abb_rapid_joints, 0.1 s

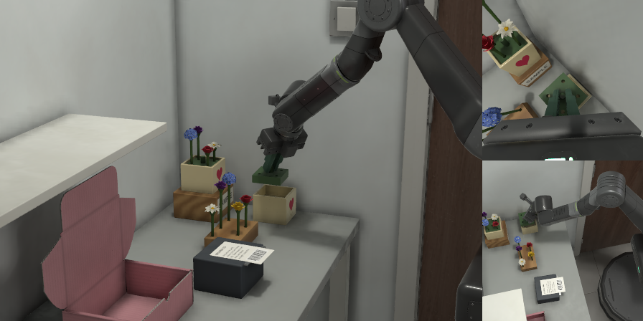R joints 15 55 73 -24 23 37, 718 -271 142, 44 -28 -85, -53 -85 0, 12. Torso joints 452. Camera -74 1463 757, 43 -85 -30, -89 -45 -1
MoveAbsJ [14.7,55.4,73.2,-23.7,22.6,37.0], vmax, fine, tool0;
g_MoveTo 11.7;
Set_torso [452.0];

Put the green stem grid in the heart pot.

MoveAbsJ [15.9,57.2,73.1,-24.1,21.3,37.6], vmax, fine, tool0;
g_MoveTo 1.9;
